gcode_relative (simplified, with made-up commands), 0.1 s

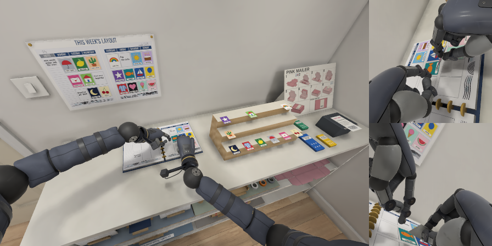R 594 -56 63, 76 9 -65, 65 -5 75, 0, tips 15 43 123, 16 54 125, 7 45 63, -10 42 56, -22 41 51. L 587 40 49, 3 -3 -100, -74 68 -4, 0, tips 33 -78 94, 29 -110 121, 6 -41 64, -10 -37 59, -22 -38 54. Base. Head -9 42. Camera 133 -12 605, 73 -12 -67, -15 -99 0

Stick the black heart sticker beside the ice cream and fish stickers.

T1 G91 G1 X-0.1 Y0.1 Z-5.8
